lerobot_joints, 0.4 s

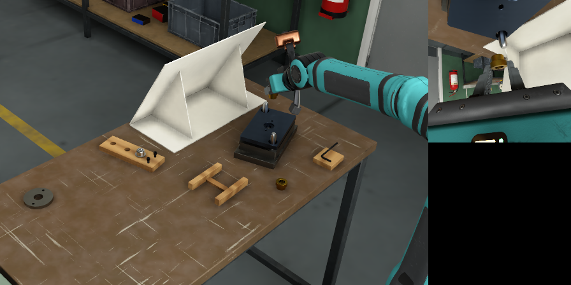R joints 31 -9 117 -4 24 5, 619 -347 958, 62 -41 -67, 55 84 0, 30. Camera -39 1036 1831, 43 -70 -58, -83 -56 6
{"j1.pos": 31.3, "j2.pos": -8.8, "j3.pos": 116.6, "j4.pos": -3.8, "j5.pos": 24.3, "j6.pos": 4.7, "grip.pos": 27}

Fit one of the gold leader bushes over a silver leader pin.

{"j1.pos": 30.5, "j2.pos": -8.0, "j3.pos": 117.0, "j4.pos": -0.2, "j5.pos": 22.8, "j6.pos": 0.4, "grip.pos": 19}
